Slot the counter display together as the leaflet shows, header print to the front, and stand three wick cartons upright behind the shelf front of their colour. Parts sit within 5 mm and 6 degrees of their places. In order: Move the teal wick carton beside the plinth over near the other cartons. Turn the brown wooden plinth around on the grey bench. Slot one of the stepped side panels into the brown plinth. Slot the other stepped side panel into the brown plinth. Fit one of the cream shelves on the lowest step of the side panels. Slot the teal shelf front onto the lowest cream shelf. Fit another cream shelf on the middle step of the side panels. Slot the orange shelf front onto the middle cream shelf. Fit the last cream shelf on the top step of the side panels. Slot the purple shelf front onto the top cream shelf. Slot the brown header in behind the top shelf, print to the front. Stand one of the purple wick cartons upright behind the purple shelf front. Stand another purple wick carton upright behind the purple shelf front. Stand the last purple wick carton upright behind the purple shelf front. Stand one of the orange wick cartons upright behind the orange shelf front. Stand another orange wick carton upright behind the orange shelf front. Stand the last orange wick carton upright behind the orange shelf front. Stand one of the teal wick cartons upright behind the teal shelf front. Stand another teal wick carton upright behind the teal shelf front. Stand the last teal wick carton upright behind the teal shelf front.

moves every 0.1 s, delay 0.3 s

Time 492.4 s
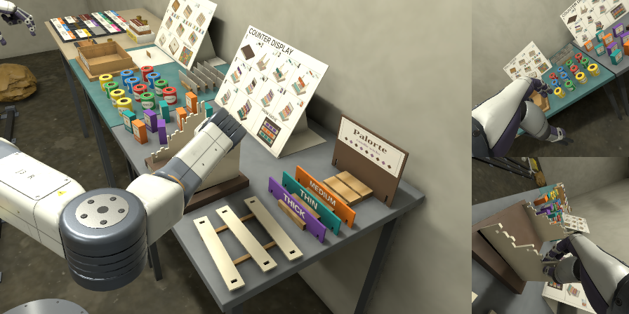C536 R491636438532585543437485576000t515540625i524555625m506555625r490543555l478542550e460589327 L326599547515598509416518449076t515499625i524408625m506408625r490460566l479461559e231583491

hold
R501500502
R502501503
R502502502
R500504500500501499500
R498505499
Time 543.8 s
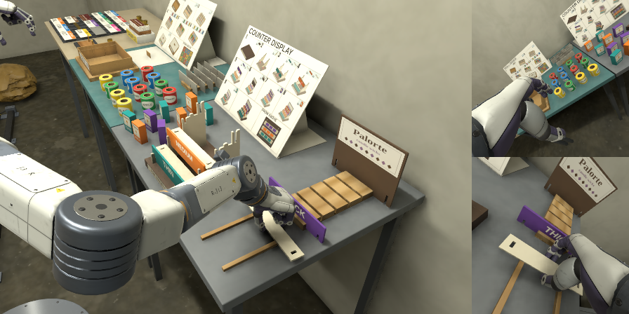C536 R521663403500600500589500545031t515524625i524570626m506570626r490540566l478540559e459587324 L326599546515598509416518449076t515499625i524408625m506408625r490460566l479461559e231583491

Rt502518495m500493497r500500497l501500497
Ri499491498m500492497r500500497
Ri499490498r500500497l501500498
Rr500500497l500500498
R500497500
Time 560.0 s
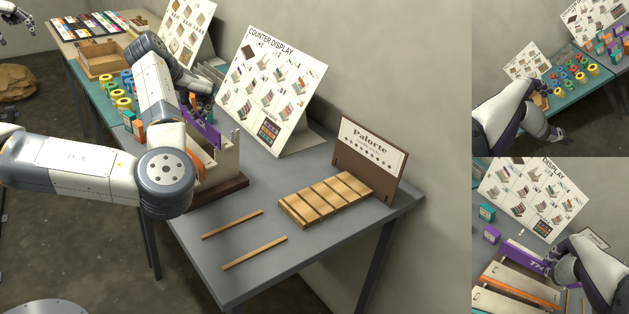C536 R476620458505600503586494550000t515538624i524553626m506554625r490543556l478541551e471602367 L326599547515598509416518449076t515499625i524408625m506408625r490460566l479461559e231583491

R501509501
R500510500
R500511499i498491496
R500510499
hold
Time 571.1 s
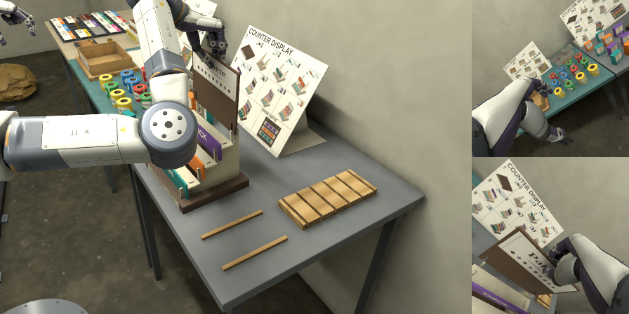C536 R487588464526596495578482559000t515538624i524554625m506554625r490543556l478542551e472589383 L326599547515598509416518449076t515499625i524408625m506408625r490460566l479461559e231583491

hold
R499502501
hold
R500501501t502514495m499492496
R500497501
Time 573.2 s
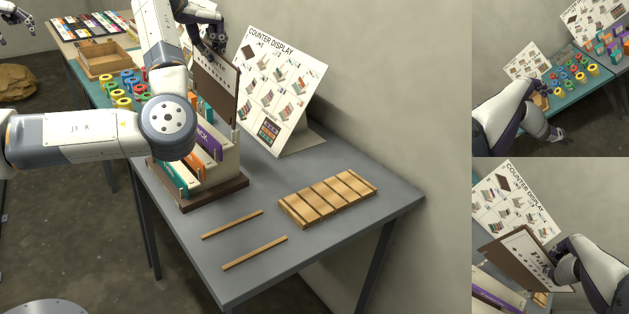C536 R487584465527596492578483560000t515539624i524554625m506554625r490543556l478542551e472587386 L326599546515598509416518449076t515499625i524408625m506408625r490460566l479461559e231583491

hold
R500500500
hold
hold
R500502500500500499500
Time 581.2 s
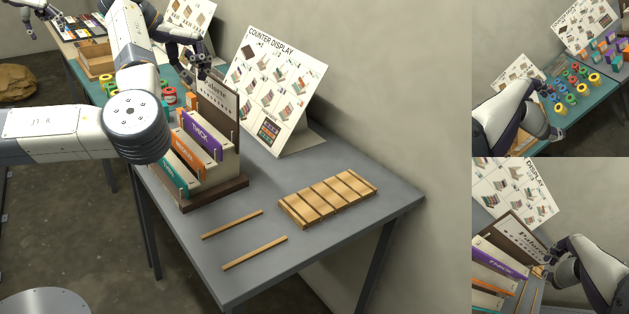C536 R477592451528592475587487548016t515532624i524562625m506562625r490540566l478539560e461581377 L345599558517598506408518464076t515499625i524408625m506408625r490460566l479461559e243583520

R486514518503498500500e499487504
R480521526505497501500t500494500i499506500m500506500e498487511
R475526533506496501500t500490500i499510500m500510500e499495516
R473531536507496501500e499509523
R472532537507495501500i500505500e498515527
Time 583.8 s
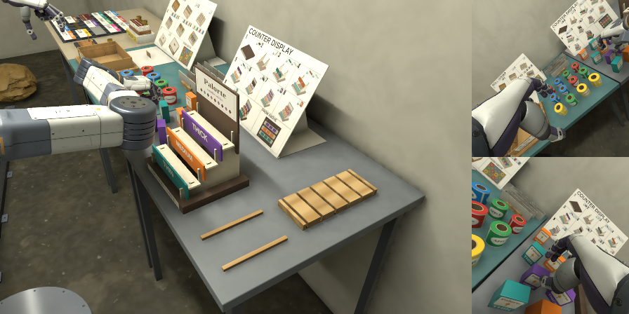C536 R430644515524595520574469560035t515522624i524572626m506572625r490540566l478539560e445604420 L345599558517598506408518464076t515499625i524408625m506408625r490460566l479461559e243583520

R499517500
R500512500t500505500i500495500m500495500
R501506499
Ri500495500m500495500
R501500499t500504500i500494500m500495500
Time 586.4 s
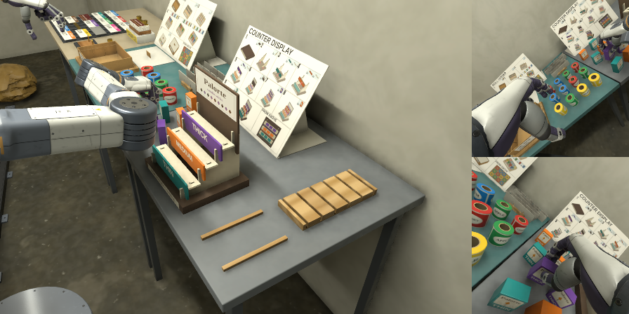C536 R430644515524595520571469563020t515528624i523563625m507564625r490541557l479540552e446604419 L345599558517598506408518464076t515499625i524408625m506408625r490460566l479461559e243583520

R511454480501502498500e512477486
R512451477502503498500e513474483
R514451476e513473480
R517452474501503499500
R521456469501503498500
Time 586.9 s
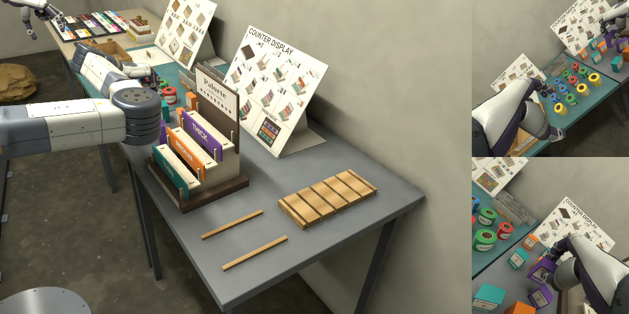C536 R434628508526594522572466560020t515528624i523563625m507564625r490543556l478541551e450597414 L345599558517598506408518464076t515499625i524408625m506408625r490460566l479461559e243583520

R524462465502503498500
R529471461e513486456
R532479459501502499500
R535487457501502499500
R536494456501502499500
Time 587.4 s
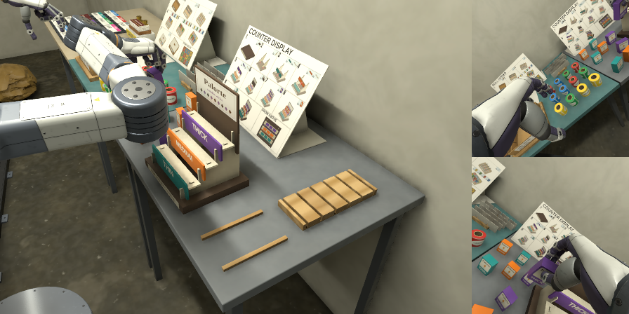C536 R444606493530592524574462555020t515528624i523563625m507564625r490543556l478541551e457586401 L345599558517598506408518464076t515499625i524408625m506408625r490460566l479461559e243583520

R537499456501502499500e504504441
R537501456501502499500e499502441
R537502456501502499500e495501440
R537502456501502499500
R537502456501502499500
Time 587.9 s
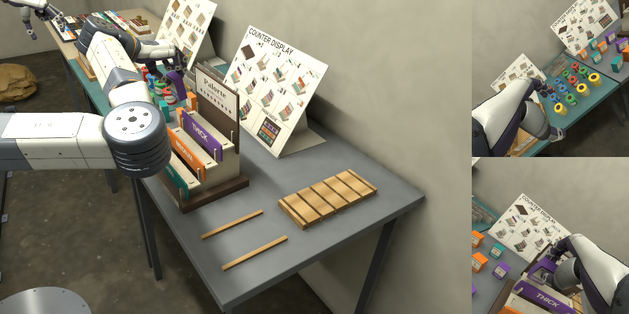C536 R460601473532592525575460553020t515528624i523563625m507564625r490543556l478541551e461584374 L345599558517598506408518464076t515499625i524408625m506408625r490460566l479461559e242583520

R535503458501501499500
R529511469501501499500
R521520481
R512522494
R506518500
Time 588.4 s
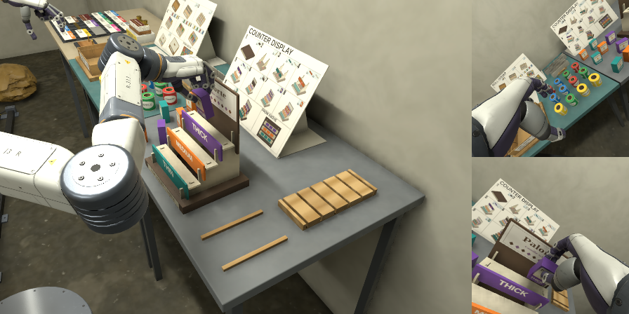C536 R481603450534590525576457549020t515528624i523563625m507564625r490543556l478541551e456586345 L345599558517598506408518464076t515499625i524408625m506408625r490460566l479461559e243583520

R502510502
hold
hold
hold
R500500500
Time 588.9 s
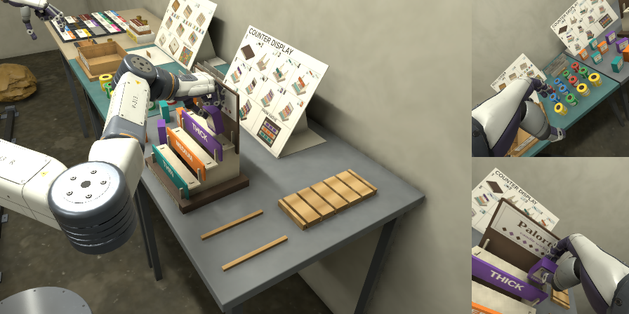C536 R485611447535590526576457549020t515528624i523563625m507564625r490543556l478541551e454588339 L345599558517598506408518464076t515499625i524408625m506408625r490460566l479461559e243583520

R501502500
R503506501
R503510501499500500500
R502513501
R500512501t502511497m499496499l500501500
R500509501
R500505500
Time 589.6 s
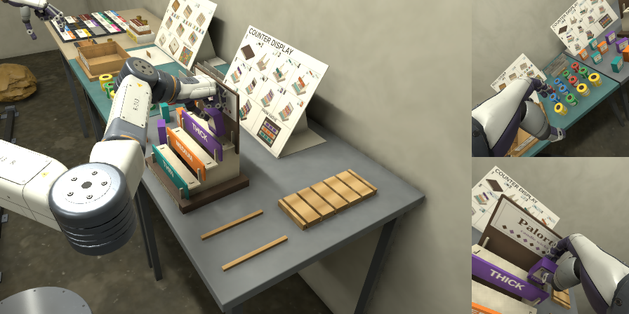C536 R486613447535590525576457549020t515528624i523563625m507564625r490543556l478541551e454589339 L345599558517598506408518464076t515499625i524408625m506408625r490460566l479461559e243583520

R500502500
hold
hold
hold
Rt500505499i500497499m500498500
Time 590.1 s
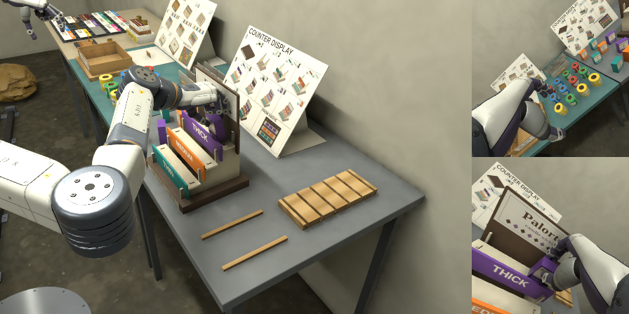C536 R486617447535590525576457549020t516528624i523564625m506564625r490543556l478542551e454590339 L345599558517598506408518464076t515499625i524408625m506408625r490460566l479461559e243583520

Rt500499500i500499500m500499500
Rt500498500i500502500m500502500
Rt500498500i500503500m500503500
hold
Rt500499500m500501500
R500497500t500501500i500502500m500501500r500499504l501498502
R500491500t499500500i500501500l500499503
R495486505r500498507l501498506e503493506
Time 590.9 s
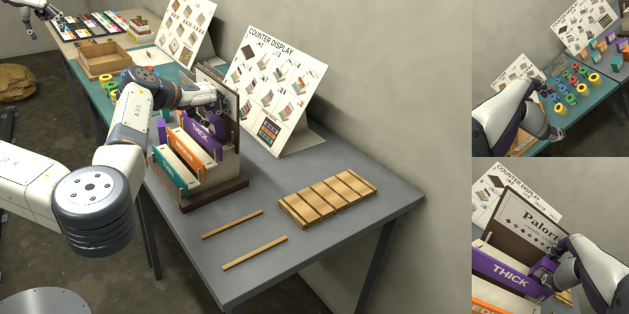C536 R486617447535590525576457549025t516526624i524566626m506566625r490543556l478542551e454590339 L345599558517598506408518464076t515499625i524408625m506408625r490460566l479461559e243583520

R487485513500501500500l500500504
R476491523r500500503l500500502
R467500532499502501500r500500502l500500502
R463507537499503502500r500500502
R462511539499503502500e511505558
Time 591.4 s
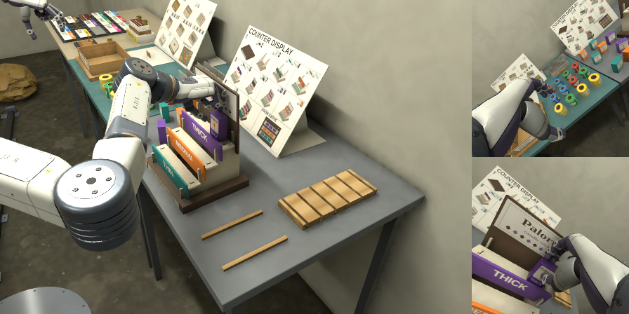C536 R484612449535590525576457549027t515526624i524568626m506567626r490541563l478540556e455588342 L345599558517598506408518464076t515499625i524408625m506408625r490460566l479461559e243583520

R465514540498503502500t500496500i500504500m501504500l501500501e508506558
R469516542498504502500r500499501e504506561
R474521544498504502500
R479523545498505503500m500502500l500499501
R483526545498506503500
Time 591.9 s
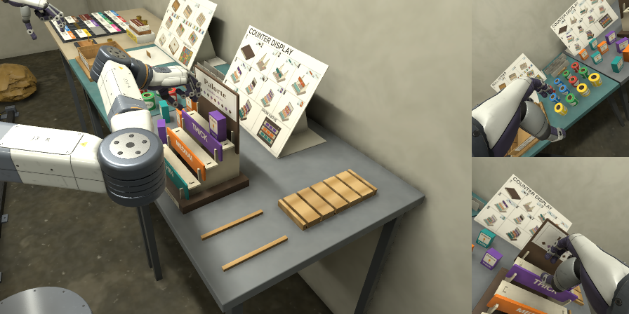C536 R468615465534591522579460547027t515526624i524568626m506567626r490541565l478540558e461591367 L345599558516598506408518464076t515499625i524408625m506408625r490460566l479461559e243583520

R486528546498506503500
R497530542498505503500e486511543
R511532537498504503500e488510530
R525531527499503502500e492509517
R533528517
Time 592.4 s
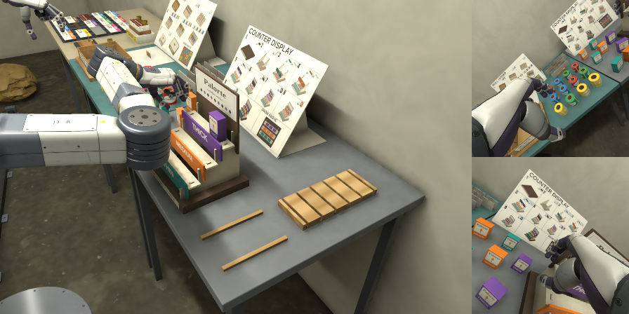C536 R456627490531594515585466540035t515522624i524572626m507572626r490540566l479539560e457598397 L345599558516598506408518464076t515499625i524408625m506408625r490460566l479461559e243583520

R533521508
R524514503
R514507501
hold
hold
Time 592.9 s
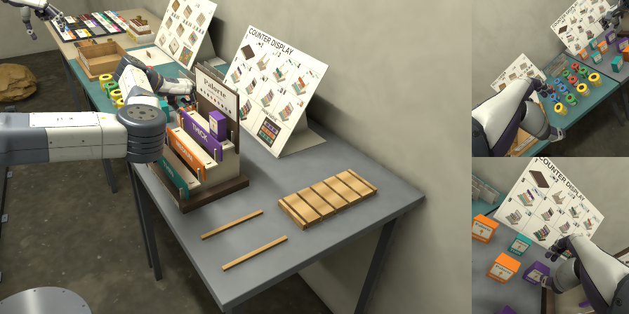C536 R466642502528595512588469537035t515522624i524572626m506572626r490540566l479539560e453602406 L345599558516598506408518464076t515499625i524408625m506408625r490460566l479461559e243583520

hold
R501504500
R501509501500499500500
R501515502
R501519502
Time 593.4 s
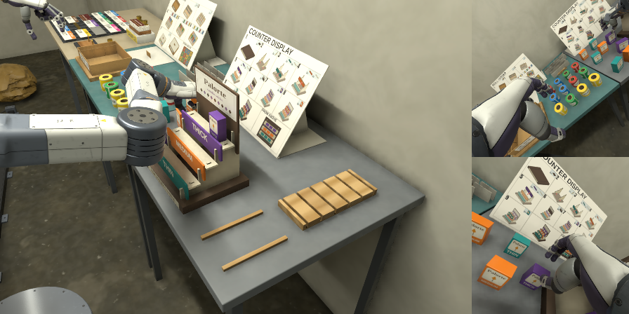C536 R470644503528595512588469537035t515522624i524572626m506572626r490540566l479539560e453603405 L345599558517598506408518464076t515499625i524408625m506408625r490460566l479461559e243583520

R500517502
R500512501t500504501i500494500m500494500
R500506499
R501502498t500505500i500494500m500494500
Rt500506500i500494500m500494500
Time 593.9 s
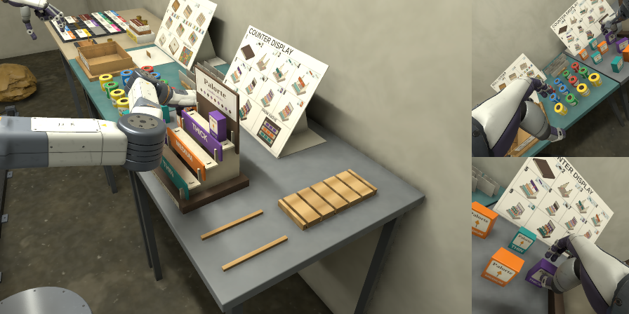C536 R470651503528595512587469538035t515522624i524572626m506572626r490540566l479539560e452607406 L345599558516598506408518464076t515499625i524408625m506408625r490460566l479461559e243583520

Rt500506500i500494500m500494500
Rt500501500i500498500m500499500
Rt501506498i499498499m500498498
Rt501511496i499496498m500497497r500500497l501501498
Rt502514496i499495498m499495497
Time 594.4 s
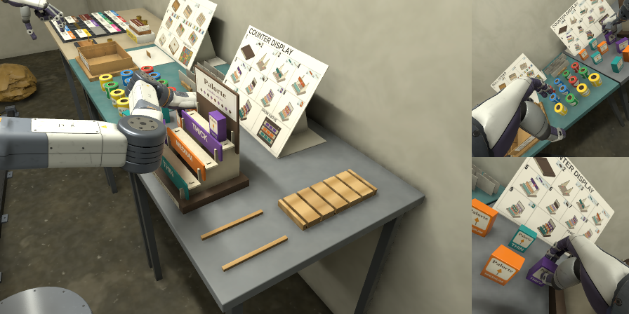C536 R471652503528595513587469538022t515527625i524564626m507564626r490540566l479539560e452608405 L345599558517598506408518464076t515499625i524408625m506408625r490460566l479461559e243583520

Rt501512497i499494498r500500497l501500497
R500499500r500500497l500500497
R500496500m500495499r500500497e501495500
R500493500t501512497r500500497l500500498e502493500
R500487500r500500497l501501498
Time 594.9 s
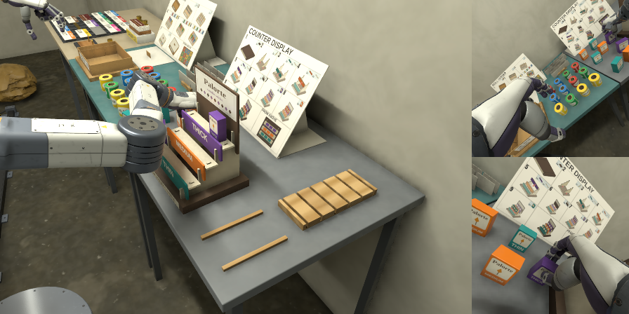C536 R471652503528595512587469538021t515528624i523564625m506564624r490540563l479539557e452608405 L345599558517598506408518464076t515499625i524408625m506408625r490460566l479461559e243583520

R500484499
R500484500r500501497l500501498
R500489500
R500494500
Rr499501499l500501498
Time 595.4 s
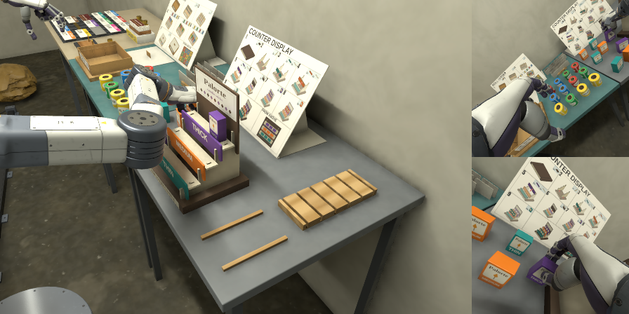C536 R471647503528595513587469538021t515528624i523564625m506564625r490540559l479540554e453605405 L345599558517598506408518464076t515499625i524408625m506408625r490460566l479461559e243583520

hold
hold
R496495500500499499500r500502499
R490488500
R482476500501498499500
R475465500501498498500e502484503
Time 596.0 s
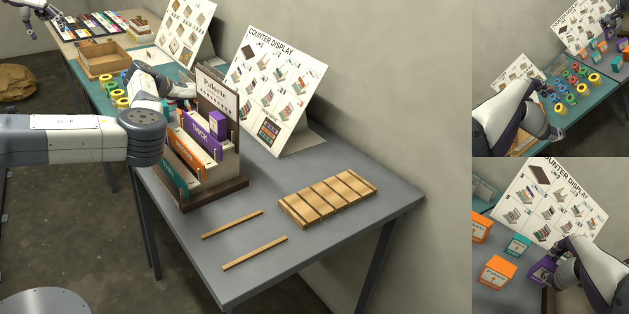C536 R471644503528595513587469538021t515528624i523564625m506564625r490541557l478542551e453604405 L345599558517598506408518464076t515499625i524408625m506408625r490460566l479461559e243583520

R473456494501497497500e504479500
R475453486501496497500e506477494
R484453474502494496500
R493456465502494496500
R502460458502494496500
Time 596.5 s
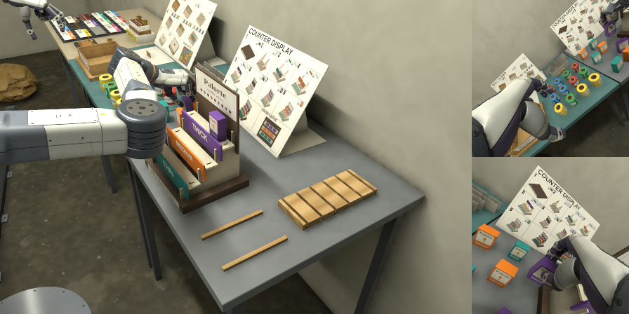C536 R461631502531594515585466540021t515528624i523564625m506564625r490543556l478542551e454598406 L345599558517598506408518464076t515499625i524408625m506408625r490460566l479461559e243583520

R509464454502494496500
R516471452502495496500e510488441
R523478451502496497500e505489438
R529487452e500493438
R534495454e496498439
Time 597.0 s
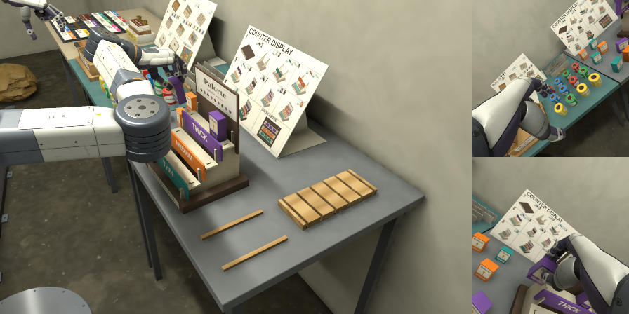C536 R459610485536591522578458547021t515528624i523564625m506564625r490543556l478542551e460590389 L345599558517598506408518464076t515499625i524408625m506408625r490460566l479461559e243583520

R532506461e493503448
R528514471e492506460
R517517485e495506476
R509517495e497505491 Le500501500
R503511501
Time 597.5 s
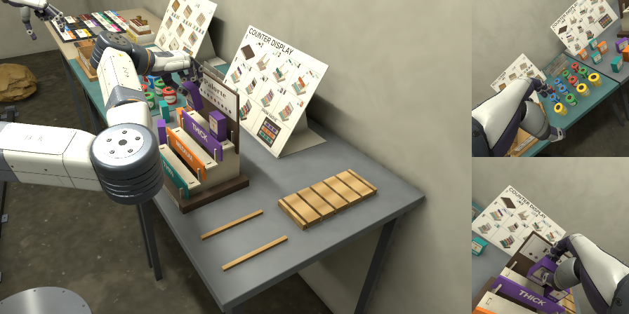C536 R473604462537589525575455549021t515528624i523564625m506564625r490543556l478542551e460587359 L345599558517598506408518464076t515499625i524408625m506408625r490460566l479461559e242583520

hold
Rt500512497
hold
hold
R501504501
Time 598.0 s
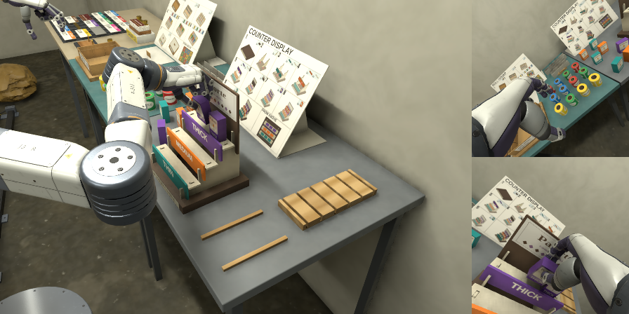C536 R478611459537590525575455549021t515528624i523564625m506564625r490543556l478542551e458589353 L345599558517598506408518464076t515499625i524408625m506408625r490460566l479461559e243583520

R502509501499500499500
R502513501
R501514500
R500512500
R500508499
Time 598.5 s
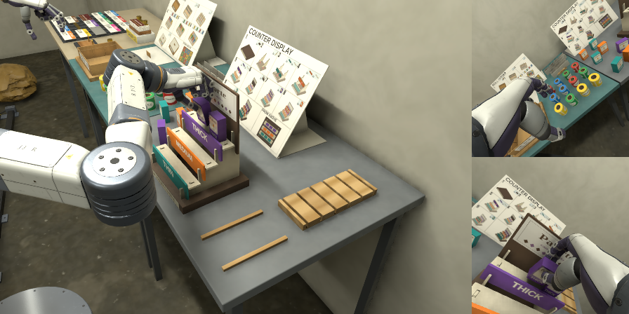C536 R478612459538589524575455549021t514528624i523563625m506564625r490543556l478542551e458590353 L345599558517598506408518464076t515499625i524408625m506408625r490460566l479461559e243583520

R500503500
hold
hold
hold
R500500500500502501500
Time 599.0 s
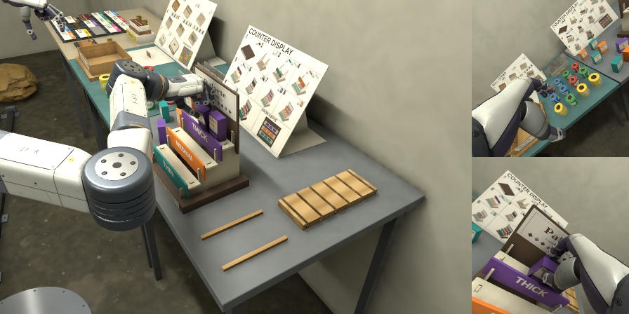C536 R478617459538589524574455550020t514528624i523563625m506564625r490543556l478542551e458592353 L345599558517598506408518464076t515499625i524408625m506408625r490460566l479461559e243583520

R499498500500503501500
R499497501499504502500
R498497501499504502500
R499500501
R500502500
hold
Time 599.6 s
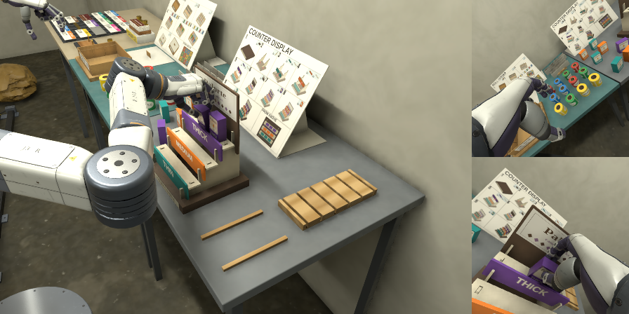C536 R478616459537590522577456547020t514528624i523563625m506564625r490543556l478542551e459592354 L345599558516598506408518464076t515499625i524408625m506408625r490460566l479461559e243583520

hold
hold
hold
Rt501506498i500497499m500497499
Rt499500500i500499500m500499500
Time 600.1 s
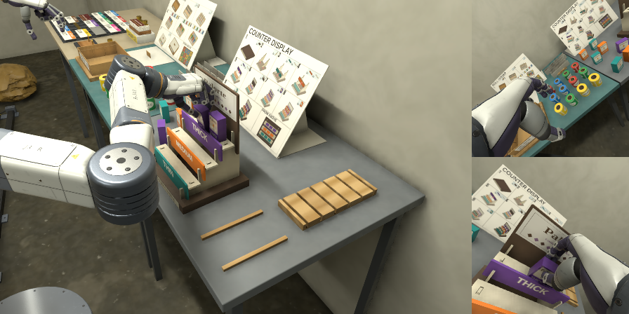C536 R478617459537591521578458546020t514528624i523563625m506564625r490543556l478542551e459592356 L345599558517598506408518464076t515499625i524408625m506408625r490460566l479461559e243583520

Rt500498500i500502500m500502500
Rt500498500i500503500m500503500
hold
hold
R500497500i500501500m500501500r500499504l500499503
R500491500t501500500i500501500m500501500
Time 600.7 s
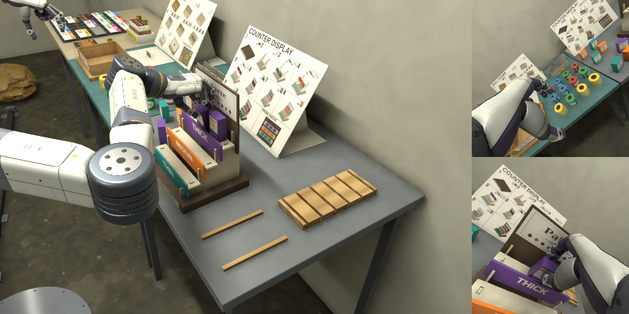C536 R478617459537591521578458546025t514526624i523565625m506566625r490543556l478542551e459592356 L345599558517598506408518464076t515499625i524408625m506408625r490460566l479461559e243583520

R493484504500502500500i500501500r500498507l501498506
R483480512500504501500l500499504
R471487522499507502500t501496500i500505500m500504500r500500503l500500502e507493544
R464503530498511504500r500500502l500500502e505498561
R461518533498514505500t500497500r500500502e500506570
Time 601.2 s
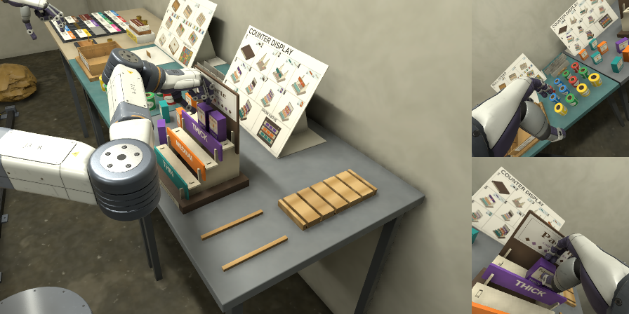C536 R476612460537591520579458544027t514525624i523567625m506568625r490541561l479540555e459591357 L345599558516598506408518464076t515499625i524408625m506408625r490460566l479461559e243583520

R462526534498515505500e494511572
R464531534498514505500r500500502l500500502e488516568
R467533535499512504500e484518561
R471535534499509503500e481520552
R475538535499506502500r500499500e480521544
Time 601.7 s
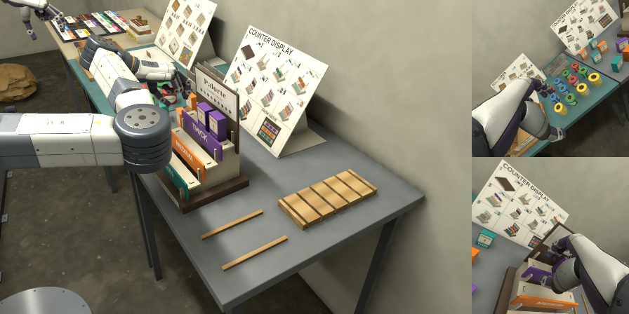C536 R458618474534594511589465528035t515522624i523572625m506571625r490541565l478539558e460592386 L345599558516598506408517464076t515499625i524408625m506408625r490460566l479461559e243583520

R479538534e480519537
R482537532
R486530526
R490521518
R495511510
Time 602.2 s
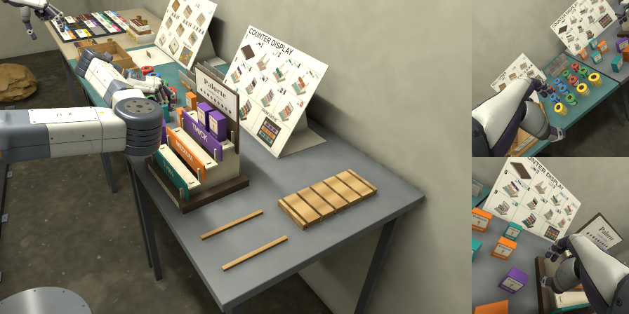C536 R446634490531595505593469517035t515522624i523572625m506571625r490540566l478540560e451601412 L345599558516598506408518464076t515499625i524408625m506408625r490460566l479461559e243583520

hold
hold
hold
R501504501
R501509502
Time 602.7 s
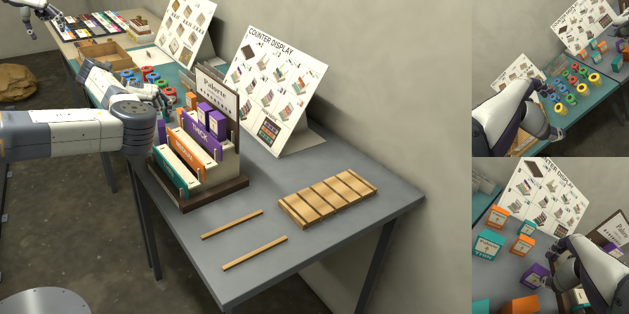C536 R442644498531595506593469518035t515522624i523572625m506571625r490540566l478540560e445606419 L345599558517598506408518464076t515499625i524408625m506408625r490460566l479461559e243583520

R501515503500501500500
R501519503
R501517501
R500512500t500505500i500496500m500495500e499504499
R500506499e501500498
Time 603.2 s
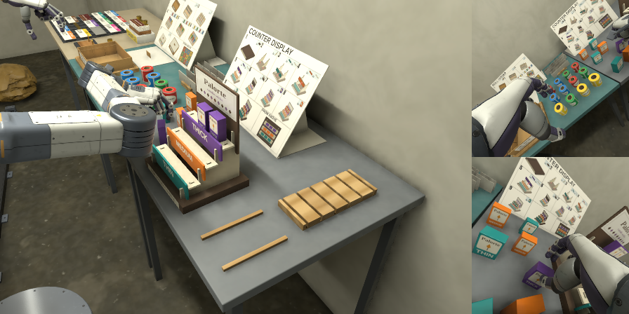C536 R442648499531595505593469517035t515522624i523572625m506571625r490540566l478540560e444608419 L345599558517598506408518464076t515499625i524408625m506408625r490460566l479461559e243583520

R500502498i500496500m500495500
Rt500504500i500496500m500495500
Rt500504500i500496500m500495500
R500500500i500496500m500495500
Rt500499500i500496500m500500499
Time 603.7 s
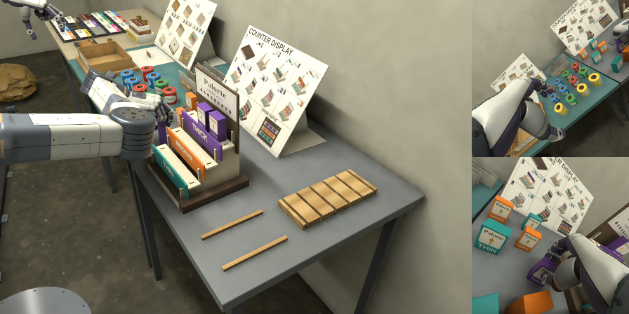C536 R442652499531595506593469517027t515526624i523568625m506567625r490540566l478540560e444610419 L345599558517598506408518464076t515499625i524408625m506408625r490460566l479461559e243583520

Rt500504499i500499500m500498499
Rt501509498i500498499m500496498r500501498l501500498
Rt501514497i499497499m500494498r500500497
Rt501512497l501501497
R500497500t501512497i499495499m499493498r500500497
